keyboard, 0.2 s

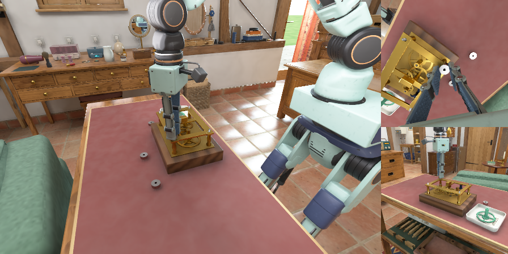R -51 290 468, -1 100 0, -30 0 -95, 22. Base. Camera 428, -1 52 86, 100 1 0

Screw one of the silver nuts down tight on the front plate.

> e7 x8
